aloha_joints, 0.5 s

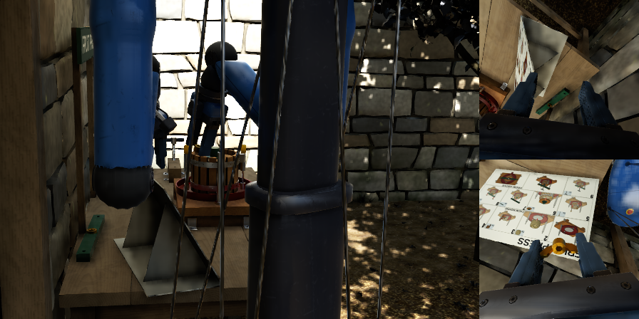R joints -20 -7 138 0 -114 -73, 385 -106 351, 28 10 -96, -96 -4 -28, 49. L joints -32 -15 141 0 -109 30, 324 64 334, 25 -15 -96, 5 99 -15, 61. Torso joints 786. Base. Camera -879 650 642, 80 -56 -21, -57 -82 2
[-0.559, -0.260, 2.462, -0.003, -1.904, 0.525, 0.65, -0.345, -0.121, 2.403, -0.001, -1.984, -1.277, 0.52, 0.786, 0.000, 0.000, 0.000]

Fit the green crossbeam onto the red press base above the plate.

[-0.560, -0.261, 2.463, -0.003, -1.903, 0.526, 0.65, -0.346, -0.122, 2.404, -0.002, -1.985, -1.276, 0.41, 0.786, 0.011, 0.010, -0.281]
